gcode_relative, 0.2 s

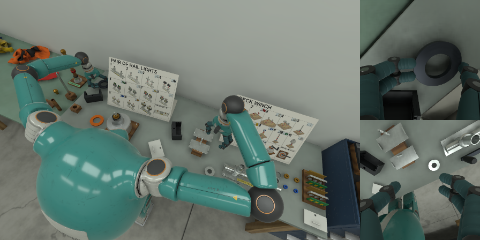R 313 -384 262, 1 0 -100, -43 -90 0, 65, tips 0 -42 145, 12 40 146, -12 40 146. L 527 443 17, 12 -11 -99, 71 -69 16, 70, tips 0 73 146, 12 -14 130, -12 -14 130. Base. Camera -119 -320 954, 54 14 -83, 37 -93 9

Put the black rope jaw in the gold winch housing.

T1 G91 G1 X0.0 Y0.0 Z0.0 A0.0 B0.0 C0.0 S65.1
T2 G91 G1 X-9.2 Y1.4 Z9.9 A0.0 B0.0 C0.0 S55.5
